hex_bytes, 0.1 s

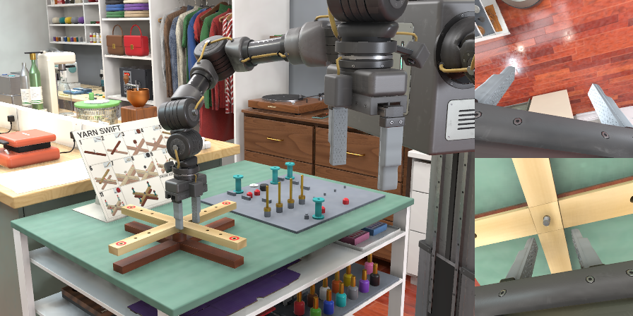R -138 521 1420, 0 100 0, 64 0 77, 51. L 149 179 674, 0 100 0, 30 0 -95, 110. Base. Camera 600, 0 24 97, 100 1 0

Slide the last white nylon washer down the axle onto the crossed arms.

82286379C7FE7FE7F1883800800800800800800000800800800
